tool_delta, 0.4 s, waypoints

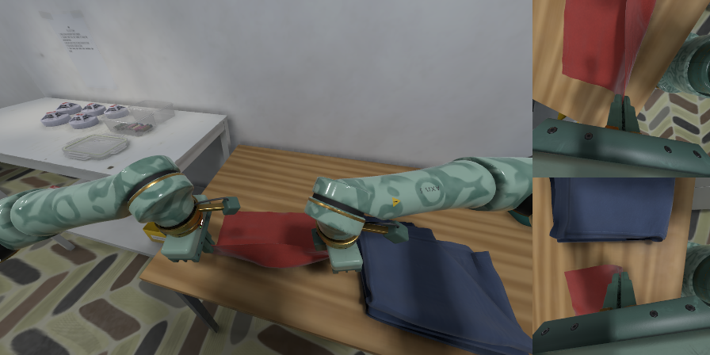R 161 386 193, 30 95 13, 1 13 -99, 2. L -129 372 205, 9 99 14, -2 15 -99, 2. Base. Head 0 40. Camera 1265, 0 64 77, 100 0 0

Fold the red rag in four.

R503479495496500500501 L500481495493499500498 B500500500
